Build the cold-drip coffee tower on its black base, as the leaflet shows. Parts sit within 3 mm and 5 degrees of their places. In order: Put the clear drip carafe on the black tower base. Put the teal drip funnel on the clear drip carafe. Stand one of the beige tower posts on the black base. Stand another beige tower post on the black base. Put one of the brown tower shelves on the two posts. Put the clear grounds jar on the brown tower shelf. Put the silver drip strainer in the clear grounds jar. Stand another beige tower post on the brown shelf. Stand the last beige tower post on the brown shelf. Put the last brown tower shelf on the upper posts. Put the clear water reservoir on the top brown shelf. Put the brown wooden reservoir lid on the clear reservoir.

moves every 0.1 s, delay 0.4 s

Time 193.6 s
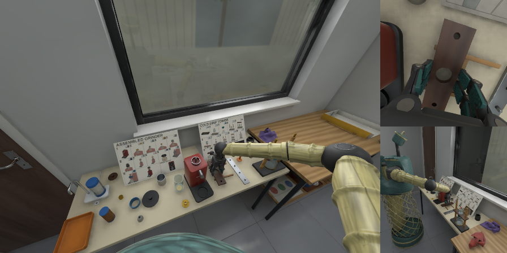C537 R548703384500600500596500528058e633590319

R536462509499517500500
R537461510499517500500
R536461510499517500500
R536462510500517500500
R538462510500517499500
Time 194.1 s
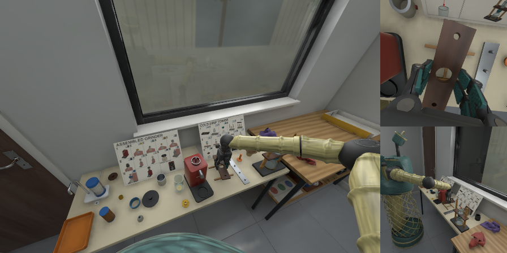C537 R557687386500600501599500513058e640580314

R537462509499517499500
R536462509499518500500e513485484
R536462510500518500500e513485483
R537462510500517499500e511485484
R537463509500517499500
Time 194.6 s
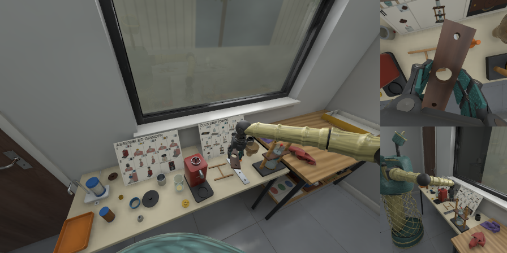C537 R578666392499600501598501481058e649569304

R537461510500517500500
R537462510500517500500
R538463510500518500500
R539466510500518499500
R542468511500518499500
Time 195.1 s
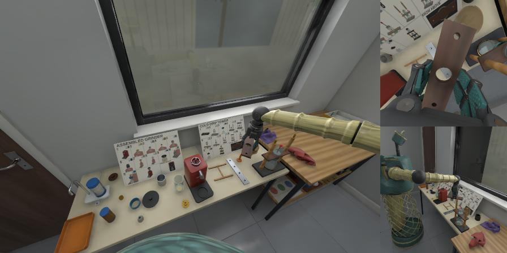C537 R598647397500600500586501450058e656562295

R543472512500518500500
R545477512500518500500
R546487512500518499500
R546495512500516499500e500505502
R538502510500513499500
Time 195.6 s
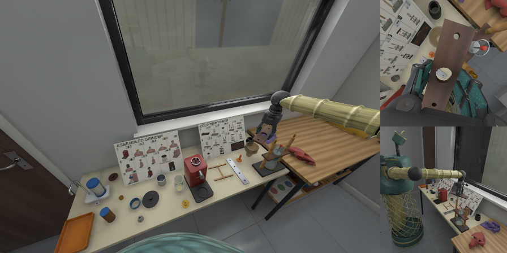C537 R620628402499600500565501424058e658554289

R529507508500510499500
R516510505500506499500
R506510502
R500506500
hold
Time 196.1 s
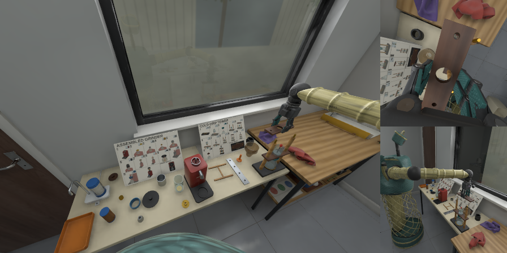C537 R644622408499600500538500408058e658554289

hold
hold
hold
hold
hold
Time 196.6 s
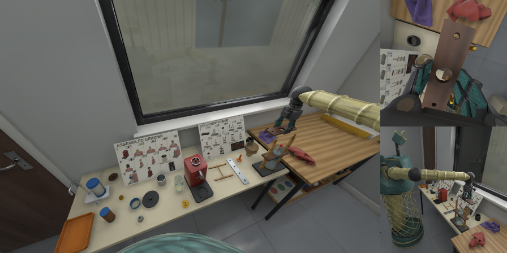C537 R648626409500600500533500406058e658556290

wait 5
R499499500
hold
hold
R501499490
R502499480
R504499474500501500500
R505500474
R503504481
R501506490
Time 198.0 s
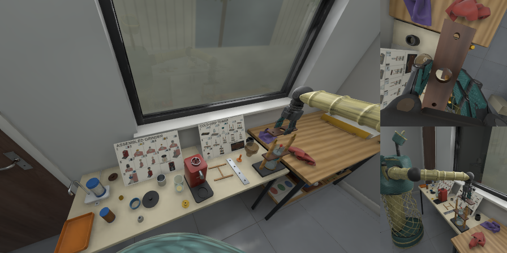C537 R649626406500600500533500406058e659556288

hold
R499500500
hold
hold
R499501500
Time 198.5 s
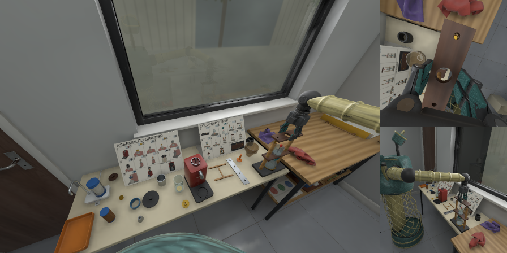C537 R651628397500600500533500405058e665556279

R499503500
R499505500
R499505500
R499505500
R499505500
R499505500
